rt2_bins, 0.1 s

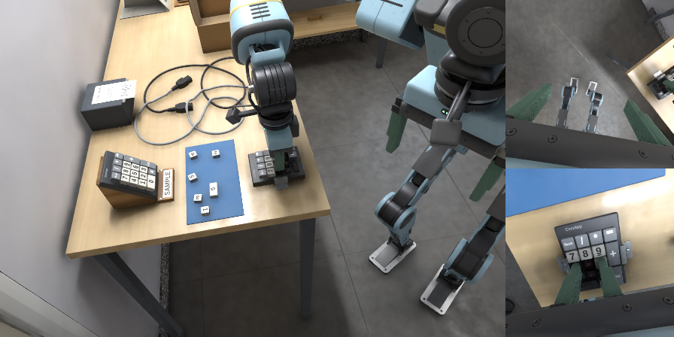R 427 -295 40, 0 -1 -100, -57 -82 1, 27. L 430 13 271, 0 0 -100, 0 -100 0, 110. Base. Camera 787 105 663, -37 -52 -77, -73 67 -10

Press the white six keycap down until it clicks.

0 128 128 128 128 128 128 194 128 128 128 128 128 128 0 128 128 128
